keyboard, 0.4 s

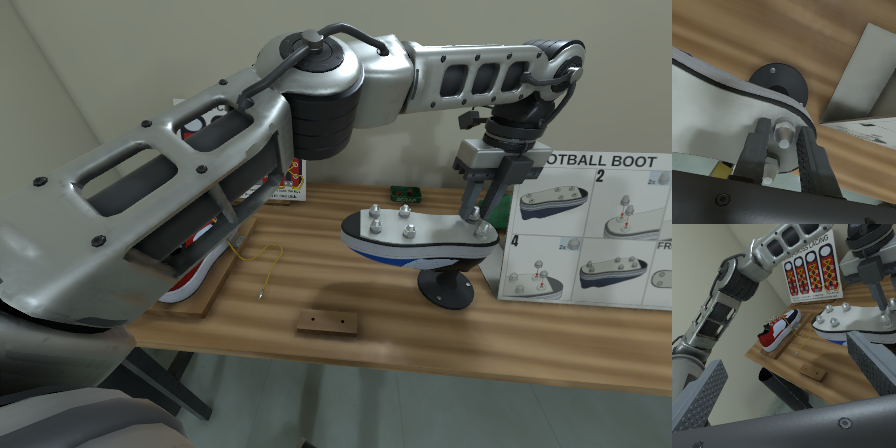R 280 88 73, -75 16 64, 65 37 67, 110. L 247 239 337, 0 100 0, 100 0 4, 26. Base. Camera 428, 0 62 78, 100 0 0

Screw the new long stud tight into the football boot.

L> e2 x26
